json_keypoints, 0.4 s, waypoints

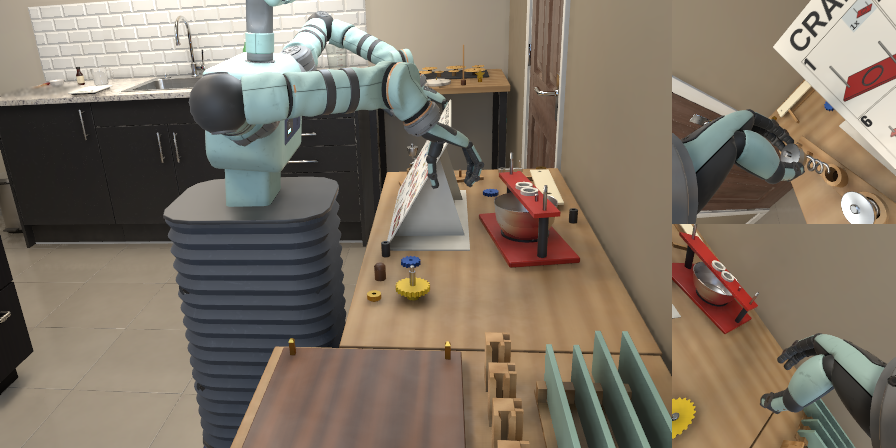R 450 -368 253, 0 0 -100, 98 20 0, 46, tips 12 10 105, 20 68 106, 5 69 105. L 428 393 180, 0 0 -100, -100 0 0, 25, tips 13 -19 105, 20 -56 105, 5 -57 105. Base. Camera 414 -1453 605, -15 92 -36, 99 13 -7
{"right": {"points": [449.8, -367.8, 372.8, 417.4, -374.2, 252.8, 482.2, -361.2, 252.9], "thumb": [12.3, 9.9, 104.5], "index": [20.2, 68.5, 105.6], "middle": [5.5, 68.6, 105.1]}, "left": {"points": [428.3, 393.6, 299.8, 405.7, 393.3, 179.7, 451.1, 393.2, 179.8], "thumb": [13.3, -18.8, 104.7], "index": [20.1, -56.1, 105.5], "middle": [5.2, -57.4, 105.3]}, "base": [0.0, 0.0, 0.000]}

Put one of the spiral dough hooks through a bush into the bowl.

{"right": {"points": [450.1, -367.9, 372.7, 417.5, -374.1, 252.7, 482.7, -361.0, 252.7], "thumb": [12.4, 9.6, 104.5], "index": [20.2, 68.7, 105.6], "middle": [5.4, 67.9, 105.1]}, "left": {"points": [502.0, 368.5, 357.7, 486.6, 368.0, 237.7, 517.5, 368.3, 237.7], "thumb": [14.3, -29.7, 101.7], "index": [19.1, -51.1, 104.5], "middle": [5.2, -51.4, 103.3]}, "base": [0.5, 0.5, 0.000]}
